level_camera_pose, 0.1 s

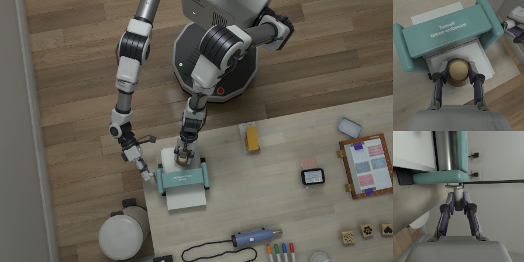R -191 1149 -60, 46 24 -85, 3 -97 -26, 17. L -49 1159 10, -19 74 -64, -96 0 28, 41. Camera 1246, 1 99 10, 100 -1 0
R452787235546524415503403474017 L488790252481574436404500528041

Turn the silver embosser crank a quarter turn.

R452790237546525415503404474014 L488790252481574436404500528032
